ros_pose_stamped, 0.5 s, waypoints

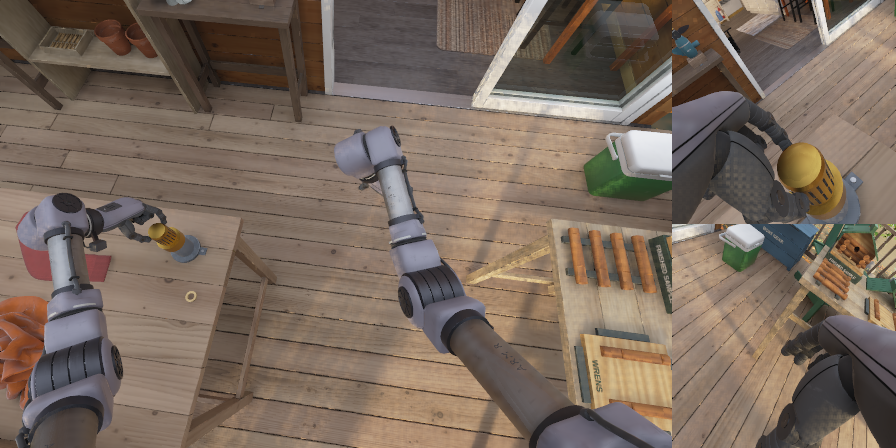R 579 -202 974, 10 6 -99, -25 -96 -8, 96, tips 15 -12 123, 26 105 124, 5 106 125, -16 106 122, -40 102 103. L 570 422 966, -12 -14 -98, -83 55 3, 28, tips 15 -17 125, 23 -74 125, 5 -45 63, -12 -43 55, -28 -40 51. Base. Camera 215 -9 1717, 36 -6 -93, -16 -99 0
right_pose: {position: {x: 0.5790, y: -0.2020, z: 0.9736}, orientation: {x: -0.990, y: 0.130, z: -0.045, w: 0.035}}
right_gripper: {position: 0.0960}
right_thumb: {thumb_x: 0.0150, thumb_y: -0.0120, thumb_z: 0.1231}
right_index: {index_x: 0.0259, index_y: 0.1054, index_z: 0.1244}
right_middle: {middle_x: 0.0050, middle_y: 0.1063, middle_z: 0.1253}
right_ring: {ring_x: -0.0161, ring_y: 0.1062, ring_z: 0.1217}
right_little: {little_x: -0.0397, little_y: 0.1020, little_z: 0.1032}
left_pose: {position: {x: 0.5700, y: 0.4220, z: 0.9665}, orientation: {x: 0.471, y: -0.877, z: 0.033, w: 0.087}}
left_gripper: {position: 0.0275}
left_thumb: {thumb_x: 0.0155, thumb_y: -0.0169, thumb_z: 0.1245}
left_index: {index_x: 0.0229, index_y: -0.0738, index_z: 0.1254}
left_middle: {middle_x: 0.0050, middle_y: -0.0450, middle_z: 0.0626}
left_ring: {ring_x: -0.0118, ring_y: -0.0432, ring_z: 0.0554}
left_little: {little_x: -0.0277, little_y: -0.0398, little_z: 0.0510}
base: {forward: 0.0000, left: 0.0000, turn_left: 0.000}

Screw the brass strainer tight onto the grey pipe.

right_pose: {position: {x: 0.5789, y: -0.2021, z: 0.9736}, orientation: {x: -0.990, y: 0.130, z: -0.046, w: 0.034}}
left_pose: {position: {x: 0.5599, y: 0.4215, z: 0.9635}, orientation: {x: 0.810, y: -0.580, z: 0.015, w: 0.087}}
left_gripper: {position: 0.0377}
left_thumb: {thumb_x: 0.0154, thumb_y: -0.0106, thumb_z: 0.1246}
left_index: {index_x: 0.0240, index_y: -0.0826, index_z: 0.1255}
left_middle: {middle_x: 0.0050, middle_y: -0.0427, middle_z: 0.0706}
left_ring: {ring_x: -0.0118, ring_y: -0.0422, ring_z: 0.0604}
left_little: {little_x: -0.0266, little_y: -0.0376, little_z: 0.0576}
base: {forward: 0.0001, left: 0.0000, turn_left: 0.000}
